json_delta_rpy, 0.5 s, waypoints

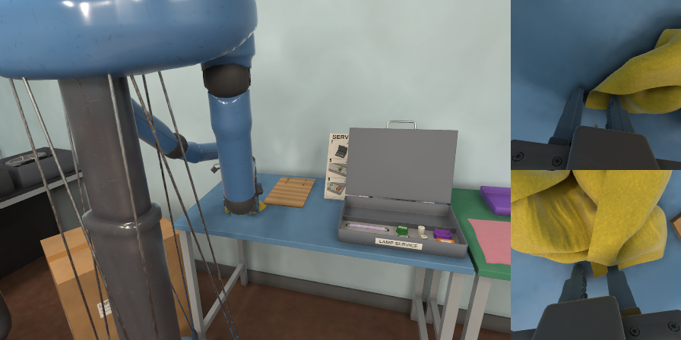R 463 -104 14, 7 -4 -100, 85 -52 8, 28. L 598 36 13, -5 -2 -100, -96 -26 6, 31. Base. Camera -648 -550 647, 87 33 -35, 34 -94 -6

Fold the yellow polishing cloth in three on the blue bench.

{"right": {"position": {"x": 0.2, "y": 0.0, "z": -3.3}, "rotation": {"roll": -0.1, "pitch": 0.1, "yaw": 0.0}, "grip": 0.00}, "left": {"position": {"x": 0.2, "y": -0.1, "z": -2.4}, "rotation": {"roll": 0.0, "pitch": -0.1, "yaw": -0.5}, "grip": 0.00}, "base": {"forward": 0.1, "left": -0.2, "turn_left": 0.0}}
